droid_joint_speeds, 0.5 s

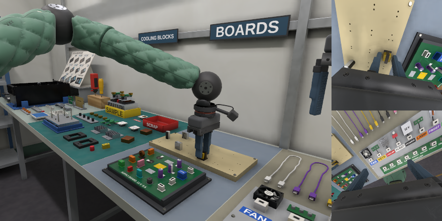R joints 106 27 -87 98 -75 98 -107, 740 8 231, 0 0 -100, 0 -100 0, 110. L joints -52 128 42 108 107 -68 -30, 739 364 28, 0 0 -100, -96 -29 0, 30. Torso joints 467. Camera 332 -116 308, 48 85 -23, 87 -49 1

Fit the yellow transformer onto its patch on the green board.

[0.00, 0.00, 0.00, 0.00, 0.00, 0.00, 0.00, 0.00, -0.01, 0.00, 0.00, 0.00, 0.00, 0.01, 0.00, 1.00, 0.000]
